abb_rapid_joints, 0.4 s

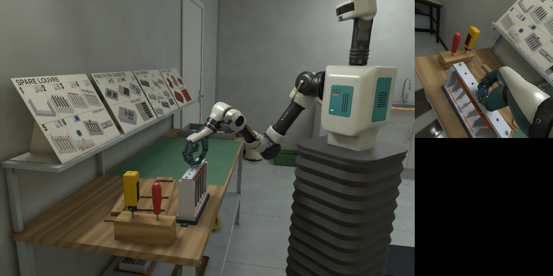R joints 10 26 121 17 -87 29, 475 -328 200, 11 10 -99, 96 -27 8, 15, tips 15 35 123, 26 61 125, 5 69 126, -9 40 59, -19 35 60. Torso joints 446. Base. Camera 1118 667 580, -56 -80 -23, -82 57 2
MoveAbsJ [9.5,26.2,120.9,17.0,-87.0,29.4], vmax, fine, tool0;
g_MoveTo 14.9;
Set_thumb [15.1,35.2,122.7];
Set_index [26.5,60.9,125.4];
Set_middle [4.5,69.3,126.0];
Set_ring [-9.5,40.0,59.0];
Set_little [-18.6,34.6,59.8];
Set_torso [445.6];
Set_base [0.0,0.0,0.0];

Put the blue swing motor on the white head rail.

MoveAbsJ [10.8,23.0,121.2,12.1,-89.2,26.1], vmax, fine, tool0;
g_MoveTo 0.2;
Set_thumb [20.1,67.7,105.8];
Set_index [21.6,44.9,119.3];
Set_middle [5.3,48.2,117.5];
Set_ring [-9.7,40.0,58.4];
Set_little [-17.5,34.8,60.2];
Set_base [-0.2,-0.1,0.0];
